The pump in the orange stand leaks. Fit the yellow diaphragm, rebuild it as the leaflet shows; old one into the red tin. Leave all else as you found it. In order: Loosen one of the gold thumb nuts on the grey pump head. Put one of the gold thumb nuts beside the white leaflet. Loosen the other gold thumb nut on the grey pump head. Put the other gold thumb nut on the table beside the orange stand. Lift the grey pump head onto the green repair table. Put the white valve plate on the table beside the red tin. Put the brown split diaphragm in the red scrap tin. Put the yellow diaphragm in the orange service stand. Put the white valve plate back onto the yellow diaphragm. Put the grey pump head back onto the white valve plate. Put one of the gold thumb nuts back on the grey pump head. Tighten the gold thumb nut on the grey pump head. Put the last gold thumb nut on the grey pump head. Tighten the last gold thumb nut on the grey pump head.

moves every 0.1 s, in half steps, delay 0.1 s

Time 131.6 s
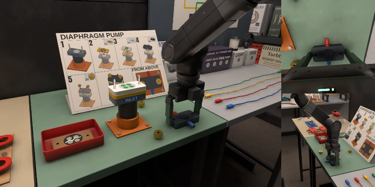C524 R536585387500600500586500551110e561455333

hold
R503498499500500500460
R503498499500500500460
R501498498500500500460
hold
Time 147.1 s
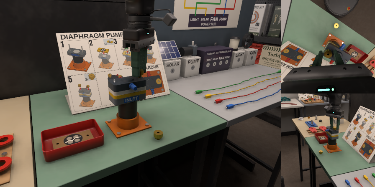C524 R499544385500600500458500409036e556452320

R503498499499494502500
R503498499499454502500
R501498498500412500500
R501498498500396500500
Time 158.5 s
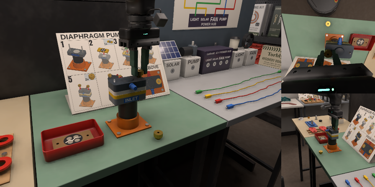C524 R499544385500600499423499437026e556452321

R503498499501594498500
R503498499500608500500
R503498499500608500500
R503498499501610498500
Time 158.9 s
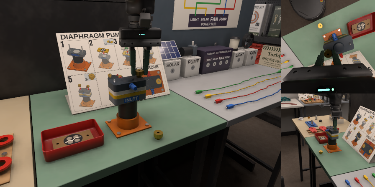C524 R499544385499600500401499487026e556452320

R503498499500610500500
R503498499500608500500
R503498499500608500500
R503498499498610499500
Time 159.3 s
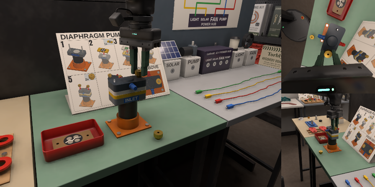C524 R498544385499600500424499565026e556452320

R503498499498610499500
R504498501500608500500
R504498498498608499500
R504498498498610499500
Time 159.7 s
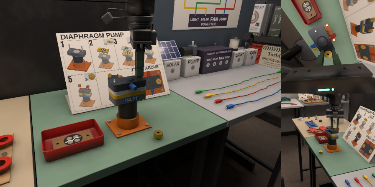C524 R498544385499600500496500600026e556452320

R504498498498610499500
R504498498498608499500
R504498498498608499500
R504498498500610500500
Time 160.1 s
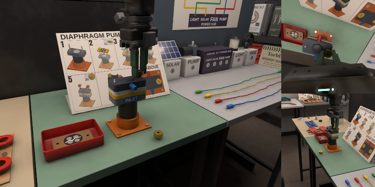C524 R498544385500600500572500570026e556452320

R504498498500610500500
R504498498499608502500
R504498498499608502500
R504498498499610502500
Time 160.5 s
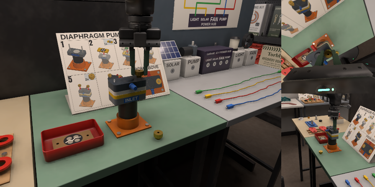C524 R499544385500600501600500494026e556452320

R504498498500610500500
R504498498500610500500
R503498499499608502500
R503498499499608502500
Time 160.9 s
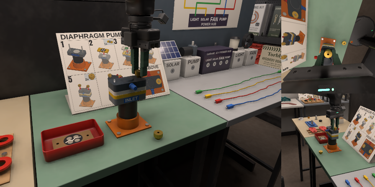C524 R499544385500600500562500422026e556452320

R503498499500610500500
R503498499500610500500
R503498499500602500511
R503498499498562499500
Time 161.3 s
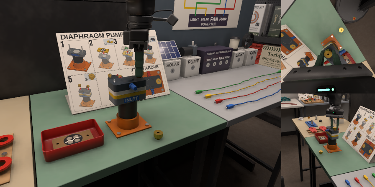C524 R499544385499600500484500401026e556452320

R503498499498520499500
R503498499500504500500
hold
hold
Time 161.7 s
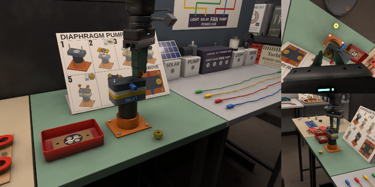C524 R499544386500600500457500410037e556452320

R501498498500490500500
R501498498500452500500
R501498498500412500500
R501500498500394500500
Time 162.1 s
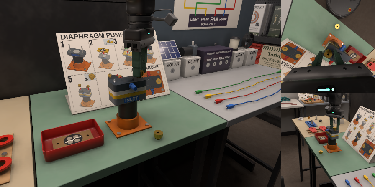C524 R499544385500600500472500404037e556452320

R501500498500392500500
R503498499500392500500
R503498499500392500500
R503498499500390500500
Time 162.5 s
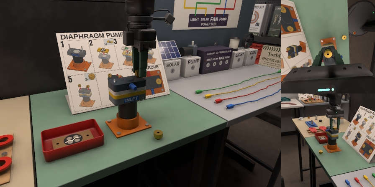C524 R499544385500600500550500414037e556452320

R501500498500390500500
R501500498500392500500
R501498498500392500500
R503498499500390500500
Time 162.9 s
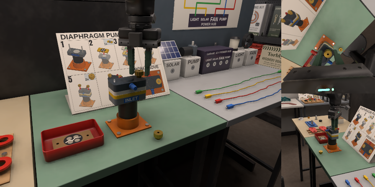C524 R499544385500600500598500479037e556452320

R503498499500390500500
R501498498500392500500
R501498498500392500500
R501500498500392500500
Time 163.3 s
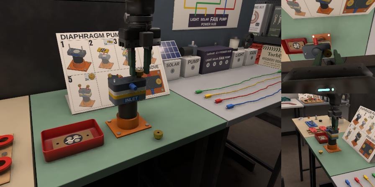C524 R499544385500600500581500559037e556452320

R503500499500390500500
R503498499500390500500
R503498499500392500500
R501498498500392500500
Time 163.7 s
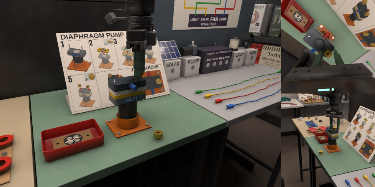C524 R499544385500600500511500599037e556452320

R501500498500392500500
R501500498500390500500
R503498499500390500500
R503498499502392501500
